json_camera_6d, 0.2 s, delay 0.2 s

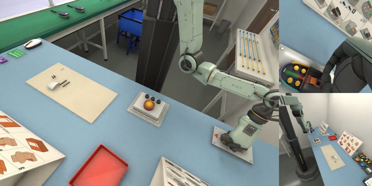R 433 226 620, 1 45 89, -60 72 -36, 0, tips 22 48 128, 25 63 130, 8 53 82, -14 50 73. Base. Camera 621, 11 -64 -76
{"arm": {"position": [0.433, 0.226, 0.620], "rotation": [0.803, 0.529, -0.273, -0.595, 0.720, -0.356], "gripper": 0.000, "thumb": [0.022, 0.048, 0.128], "index": [0.025, 0.063, 0.130], "middle": [0.008, 0.053, 0.082], "ring": [-0.014, 0.050, 0.073]}, "base": [0.000, 0.000, 0.000]}

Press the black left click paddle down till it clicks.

{"arm": {"position": [0.432, 0.231, 0.626], "rotation": [0.809, 0.524, -0.268, -0.588, 0.725, -0.358], "gripper": 0.000, "thumb": [0.022, 0.049, 0.128], "index": [0.026, 0.062, 0.129], "middle": [0.008, 0.053, 0.082], "ring": [-0.014, 0.050, 0.072]}, "base": [0.000, 0.000, 0.000]}
